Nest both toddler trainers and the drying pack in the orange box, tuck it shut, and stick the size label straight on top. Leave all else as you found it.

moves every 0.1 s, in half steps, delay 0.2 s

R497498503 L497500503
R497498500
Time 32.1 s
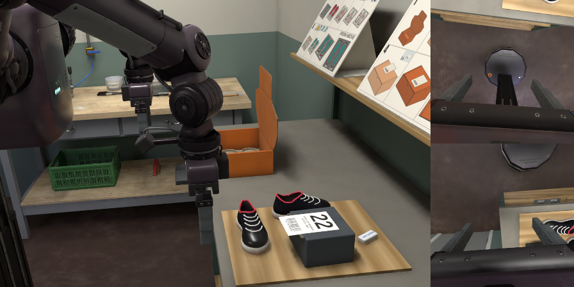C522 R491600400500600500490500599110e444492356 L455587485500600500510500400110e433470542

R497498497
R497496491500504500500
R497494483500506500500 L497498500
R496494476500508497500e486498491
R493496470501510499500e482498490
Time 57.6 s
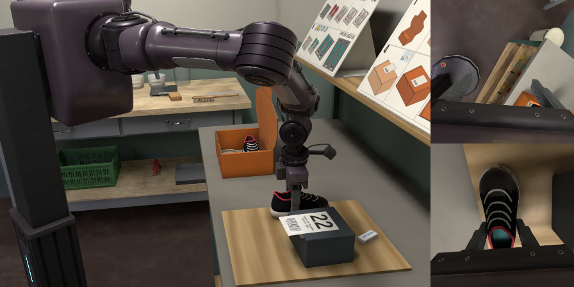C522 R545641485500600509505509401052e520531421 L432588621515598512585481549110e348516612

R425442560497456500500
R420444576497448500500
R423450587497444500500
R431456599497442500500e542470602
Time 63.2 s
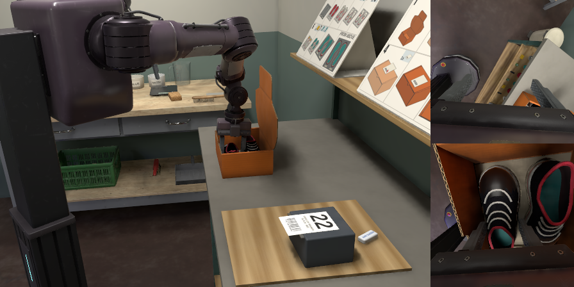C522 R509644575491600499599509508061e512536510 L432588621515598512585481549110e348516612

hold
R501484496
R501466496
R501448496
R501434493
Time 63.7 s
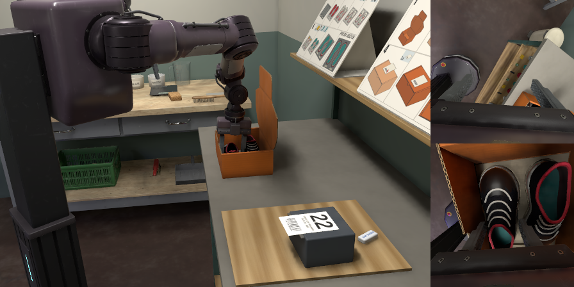C522 R510642575491600499599509508060e512536510 L432588621515598512585481549110e348516612

R500422475499498499500
R496420450497496497503
R499442414497492497500
R505468383494490497505e539458420
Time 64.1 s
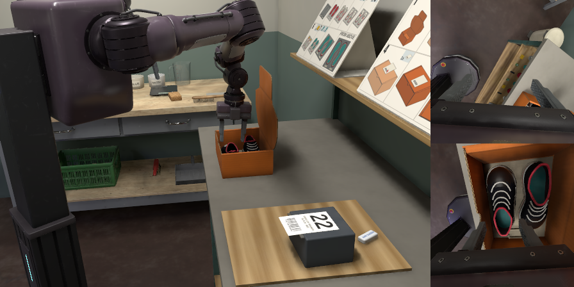C522 R510627571492600499599508509060e516527505 L431588622515598512585481549110e348516612

R514484369493488496500
R523492370493488496506
R536500374493488496500
R547502377493488496500
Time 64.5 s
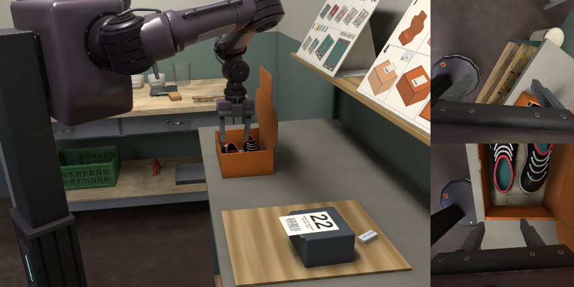C522 R512620547496600495598505517067e524517487 L432588621515598512585481549110e348516612

R555500382493488496500
R560500384492486494503
R569500387492486494500e498492421
R577500393493488496500
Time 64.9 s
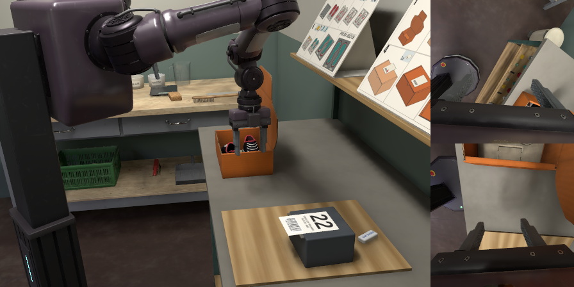C522 R523620520501600490596502526070e529514465 L432588621515598512585481549110e348517612

R581498400493488496500e492512424
R586498402492488494503e491518433
R591498404492488494500e489510446
R594498410492488494500e489514455
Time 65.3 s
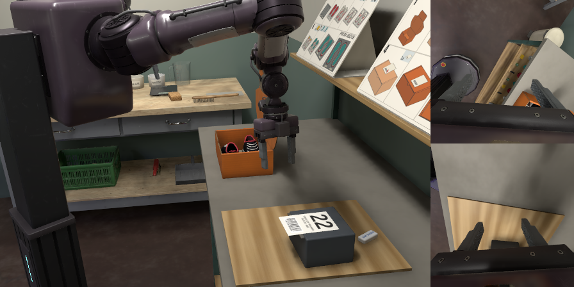C522 R541620497505599485593501536073e527514446 L432588621515598512585481549110e348517612

R594498413492488494500e490526459
R594502413492488494500
R594512413492488494500e499522487
R588522416492488494500e500526492
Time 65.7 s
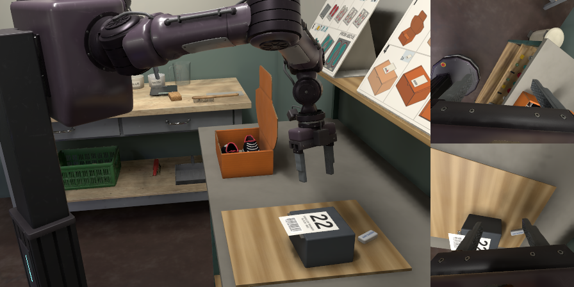C522 R562620477510597480590500544073e525519434 L432588621515598512585481549110e348517612

R571538427493488496500e504530501
R548550441493490496500e506532506
R527546462494494497500e506530509
R510536479497496497500e504522507
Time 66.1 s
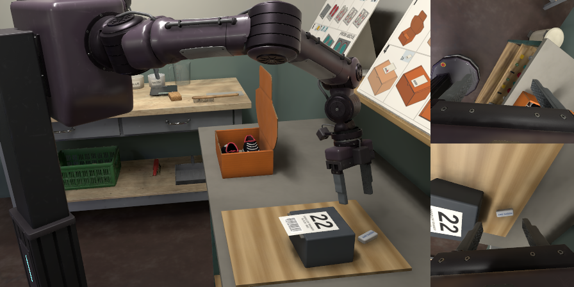C522 R580627459514596475585501552073e524524430 L432588621515598512585481549110e348516612

R503518492e503516503
Re503506506
hold
R497498503
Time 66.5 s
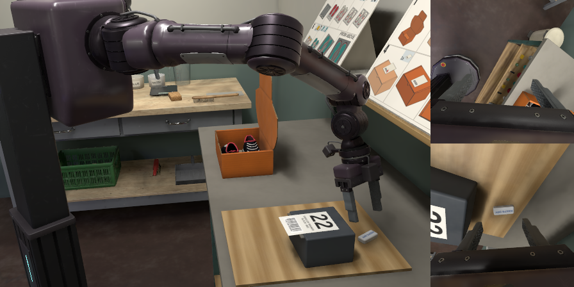C522 R583634455516595473584501554073e524529431 L432588621515598512585481549110e348516612

hold
hold
R496498501
R494498503
hold
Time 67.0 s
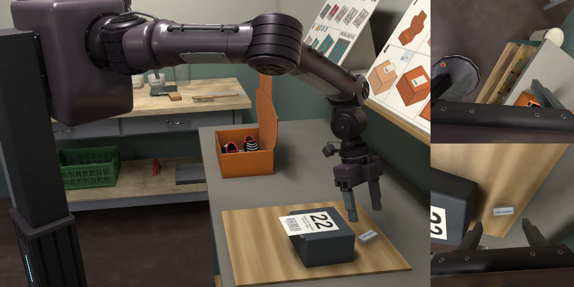C522 R583634455517595474584500554073e524529431 L432588621515598512585481549110e348517612

hold
hold
R503516497
R506536494
R507546493
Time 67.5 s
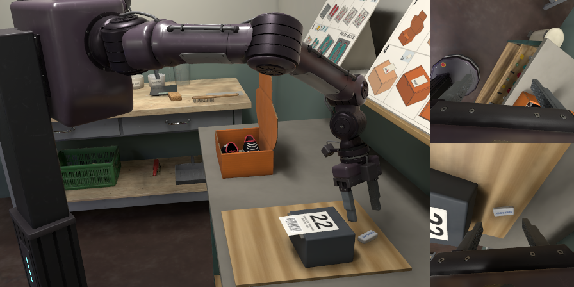C522 R582634456517595474584500554073e524529431 L432588621515598512585481549110e348517612

R507546493
R504538493
R501526496501500499460
R499514496501500499460
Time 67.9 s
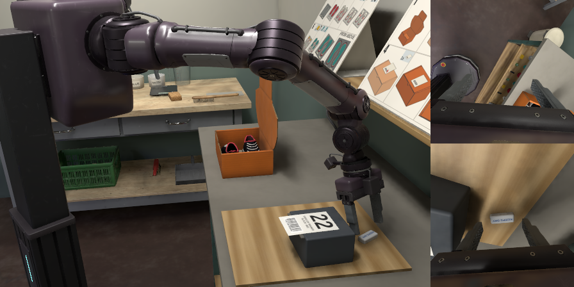C522 R584643454516595473584501554073e526533435 L432588621515598512585481549110e348517612

R497504497500500500460
R497500500
R497498500500500500460
R497498500500500500460
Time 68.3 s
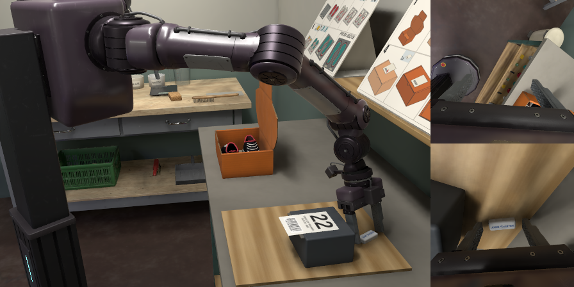C522 R585648454517595474584500554070e527535437 L432588621515598512585481549110e348517612

R497498500500500500490
R497498500500500500490
R499498499500500500490
hold
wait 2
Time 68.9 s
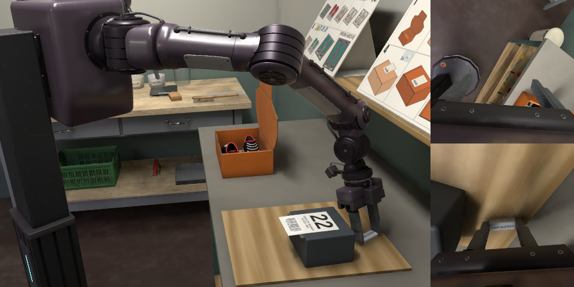C522 R585648454516595474584501554049e527535437 L432588621515598512585481549110e348517612

hold
R491490517
R484482538
R471474562
R458468580
R440466590
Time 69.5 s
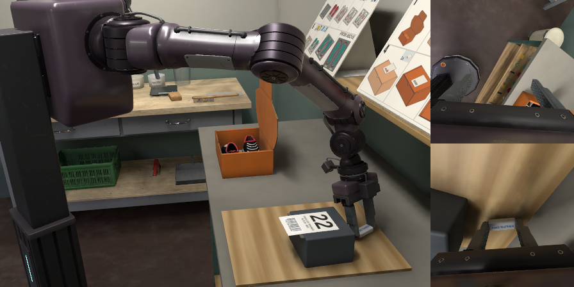C522 R583645459516595474584500554049e527534438 L432588621515598512585481549110e348517612

R423468593
R412470587
R403474581e510490538
R399476574e511490543
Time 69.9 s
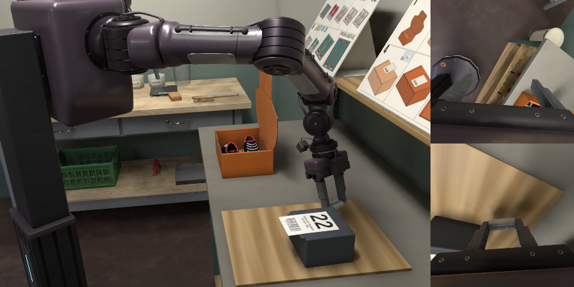C522 R568638480517595474584500554049e528532442 L432588621515598512585481549110e348517612

R396476571500502500500e508496551
R395478570501508501500e508486565 Le504500501
R398476573501514501500e505470582
R405470580501520501500e498458603
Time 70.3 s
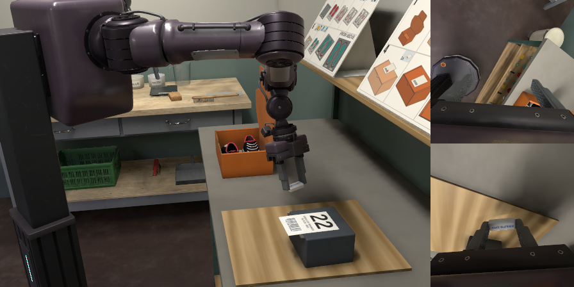C522 R546633497517595474585500553049e530530450 L432588621515598512585481549110e348516612

R413468589500526503500e486448617
R427466597500532503500e474450621
R444466606500532500500e464462617
R461470614500530500500e455478614
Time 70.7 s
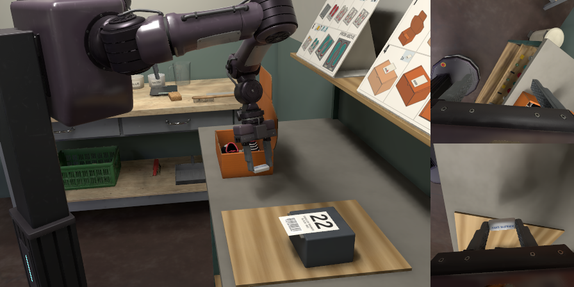C522 R526627516511595472593500538049e529521472 L432588621515598512585481549110e348517612

R475478617500528500500e448490607
R488490607500524500500e443506601
R497502590500518500500e446518584
R501508566501510499500
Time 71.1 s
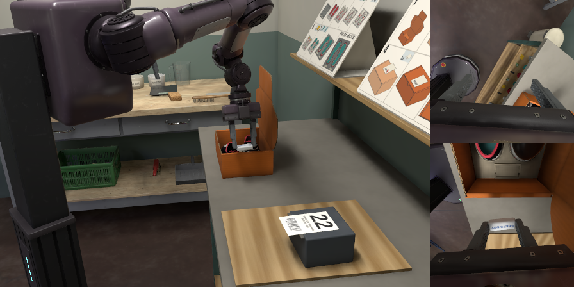C522 R518621541505595469599500516049e519515497 L431588621515598512585481549110e348516612

R501508541501506499500
R501504516
R501500501
hold
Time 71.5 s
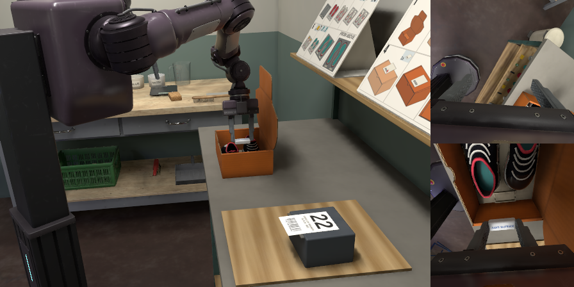C522 R518623555502595469600500508049e510519511 L431588622515598512585481549110e348516612

hold
hold
hold
R500500494
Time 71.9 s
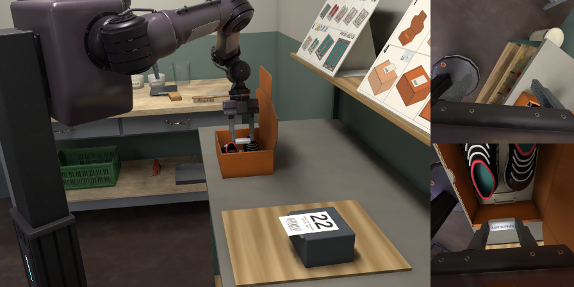C522 R518623555503595469600500508049e509519512 L432588621515598512585481549110e348517612

R501500493
R501498493
R500498494
hold
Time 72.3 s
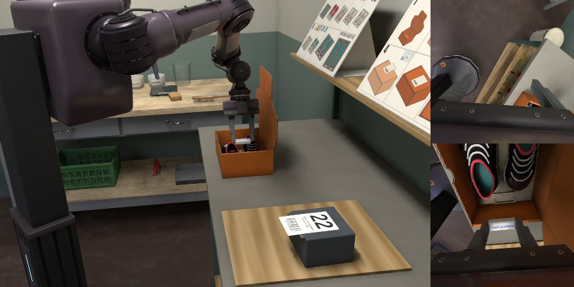C522 R518623555503595469600500508049e509519512 L431588621515598512585481549110e348517612

hold
R504514496501500501500
R510530496
R511546497
R507558499
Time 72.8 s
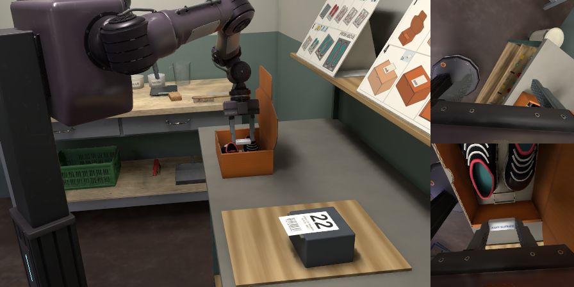C522 R518624555502595469600500508049e510520511 L431588621515598512585481549110e348517612

R503564497
R500560497
R499548496
R497534497
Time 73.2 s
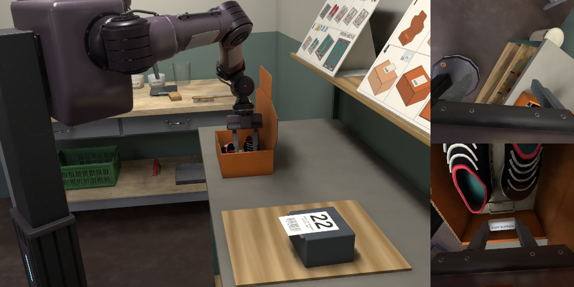C522 R520637555502595469600501508049e508529514 L432588621515598512585481549110e348517612

R500516497
hold
hold
R499498496
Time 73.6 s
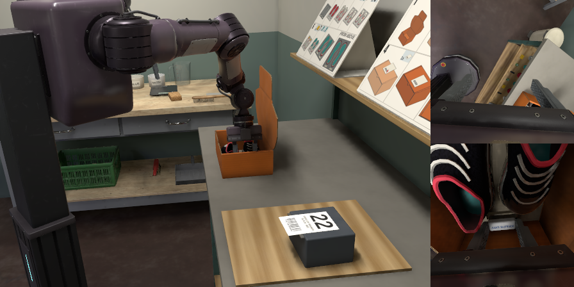C522 R520645555502595469600501508049e506535516 L431588621515598512585481549110e348517612

hold
R499500496
R500502497500502500500
R500508497
R497512497
R496508496
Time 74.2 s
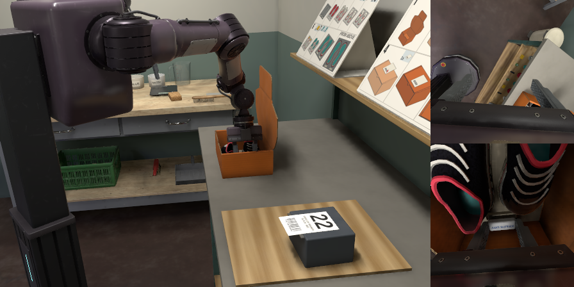C522 R520645555502595469600501507049e506535516 L431588621515598512585481549110e348517612

R499502496
hold
hold
R500500497500500500510
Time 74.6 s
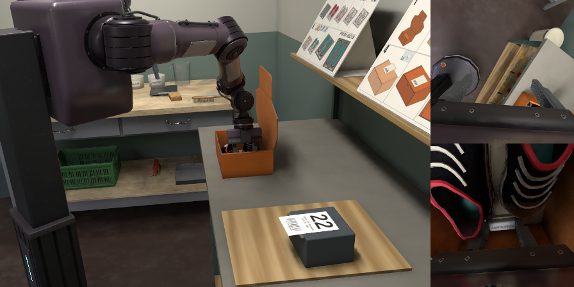C522 R520647555502595469600500507049e506537516 L431588621515598512585481549110e348517612

R500500497500500500508
hold
hold
hold
hold
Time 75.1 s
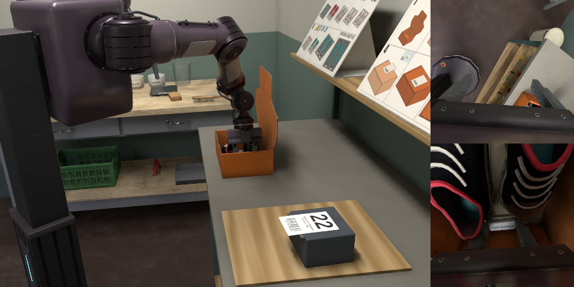C522 R520647555502595469600500507051e505537516 L431588621515598512585481549110e348516612

R499494496
R499482499
R500464500
R499452501
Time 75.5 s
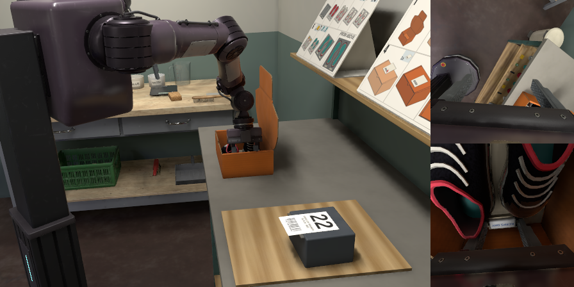C522 R520646555502595469600500507057e506537516 L432588621515598512585481549110e348516612

R497438503
R496424504
R484424504
R463440503
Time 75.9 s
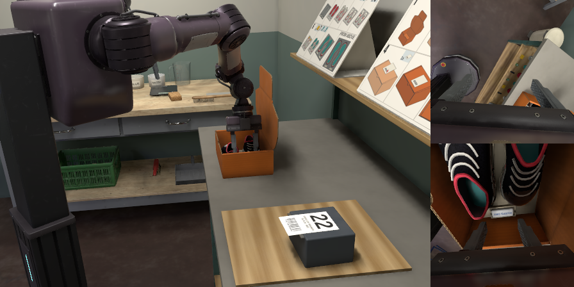C522 R520635557502595469600500507057e507530515 L431588621515598512585481549110e348517612

R455462497
R460484494499500501500e491484506
R472496494e491488506
hold
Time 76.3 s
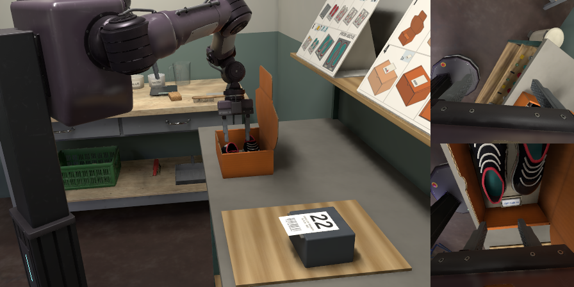C522 R512623558502595469600500507057e508521513 L431588621515598512585481549110e348517612

hold
hold
B500502497
B500507488
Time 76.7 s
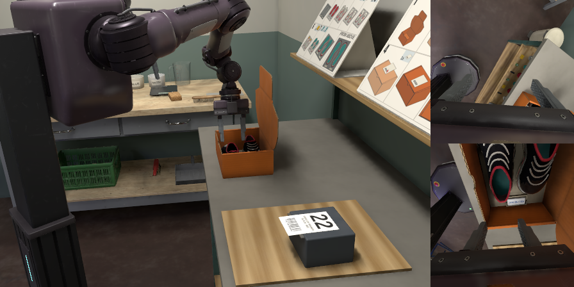C522 R510623557501595469600501507057e507519514 L432588621515598512585481549110e348516612

B500515475
B499524462
B500531450
B500536441
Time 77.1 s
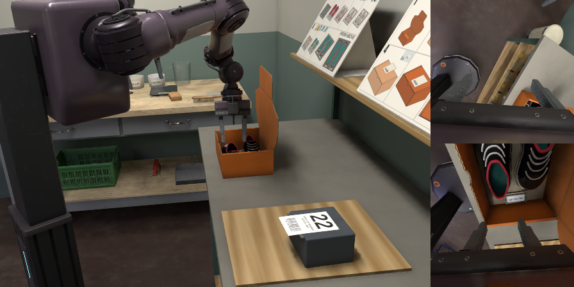C522 R511623555500595469600501502057e506519512 L436588623515598512588481544110e351517617

B501540435
B501544430
B501545427
B501544427
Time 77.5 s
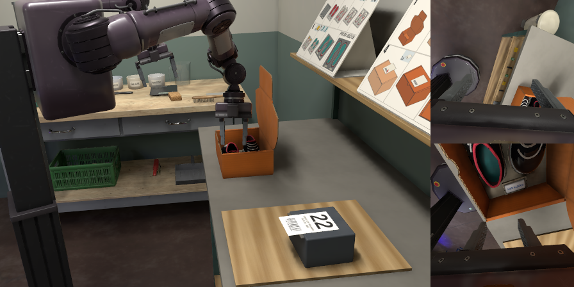C522 R510623548494595470599501483057e498519507 L449588629517598508594481527110e364517637

B501542430
B501539435
B500535443
B500529453
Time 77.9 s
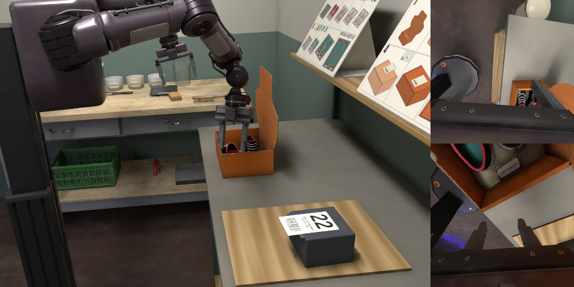C522 R508623539487595472592501462057e488519502 L467588632519598504598481505110e386516658

B500522464
B500515476
B500507489
hold
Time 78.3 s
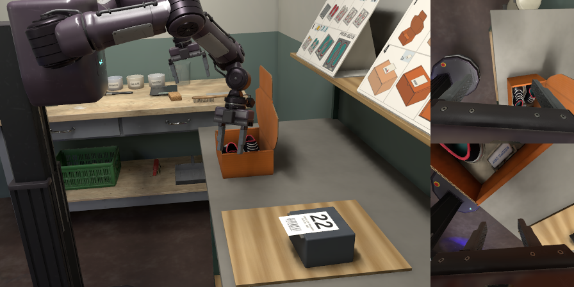C522 R506623534484595474586501450057e480519499 L478588632519598502598481492110e403516670

hold
R506494492506496500497 L510498493499490501495 B500500500
R514486486514492500491 L524502493496480501486
R524480482525486500500 L538502488493466501500
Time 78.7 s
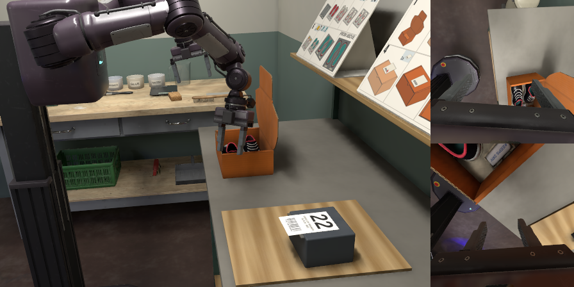C522 R506623533483595475586501449057e479519499 L479588631519598502598481492110e406516671

R531474478534480500484 L548500483492452500477
R541464473542476497500 L548498481490444501500
R550456476547472493489 L544496482490440501476
R558452482548470492500 L543496486490438501500e551474472
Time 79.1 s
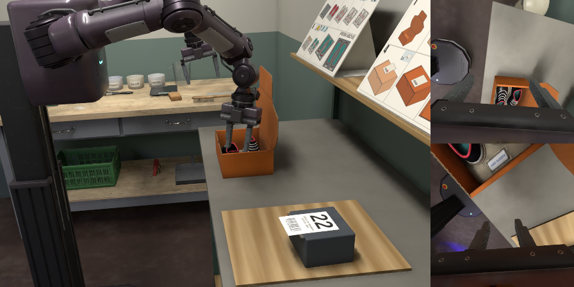C522 R513618530485599493592511462041e479515486 L489589629517599501596483523096e414510668

R565450486548470489496 L538496488490438501492
R574446492547472485500 L534496492491438503500
R574448498544474485500 L533496490491438503493
R564456505538478485500 L533496490490436501500
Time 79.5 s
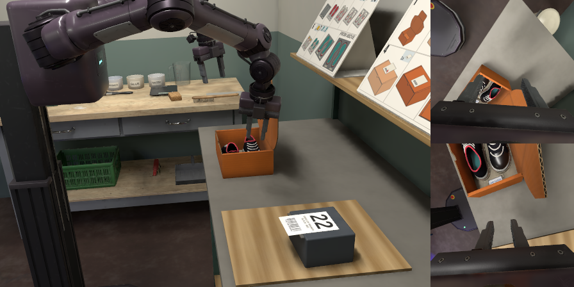C522 R528608526490596527598513488031e476511466 L498588626514599501574488566071e425505663

R551464514531484486500 L531494492490436501493
R534474520523488489500 L528494492493438501500
R517486520514492492500 L528494492494438503494e540496472
R504494513 L528494492494436503500e538494471
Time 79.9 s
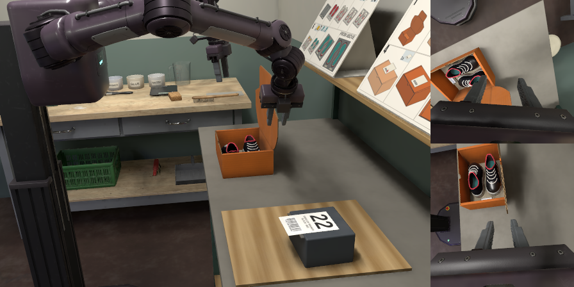C522 R541599528494586551600503506031e475514461 L506587624512599501534495594057e433504659

L527494490494436503493e537498472
L527494490494438503500e536504473
L528494492494438503493e536502471
L528496492494436503500e534492463
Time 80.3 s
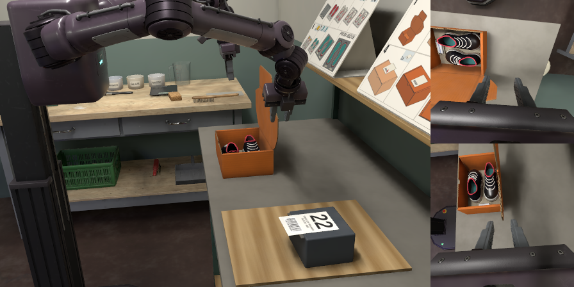C522 R543598531495584554600500509031e476515462 L513586622508600501486500599044e440503654

R496498499501500499500 L528494492496436501495e536494462
L528494492497436503500e536504465
L528496492497436503500e536504462
L528498492497436503500e537504458
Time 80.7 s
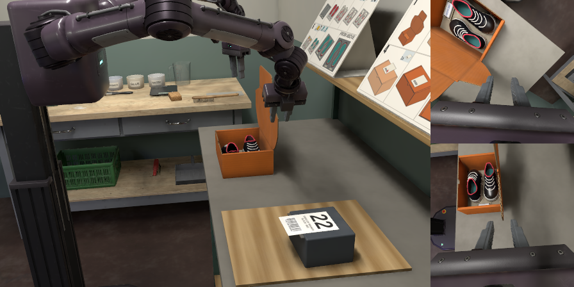C522 R543598531496584554600500509031e475515461 L520586621506600501440503580032e446503647

L530500493497438503500e536500454
L531504492497438503500e537506452
L531506492499436501497e538518454
L528514492500440503500e537524452
